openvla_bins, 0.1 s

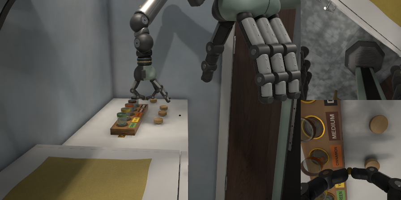R -18 0 1109, 4 97 24, 100 -1 -9, 3, tips 0 -13 128, 23 92 137, 0 8 131, -23 92 138. L 130 -30 396, 2 97 25, -41 -22 88, 126, tips 0 76 145, 23 -74 147, 0 -74 147, -23 -74 147. Base. Camera 360, -2 -97 -25

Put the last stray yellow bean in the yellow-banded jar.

113 131 117 128 131 129 0 128 128 128 128 128 128 128 128 128 128 128 128 128 128 128 128 128 128 255 128 128 128 128 128 128 128 128 128 128 128 128 128 128 128
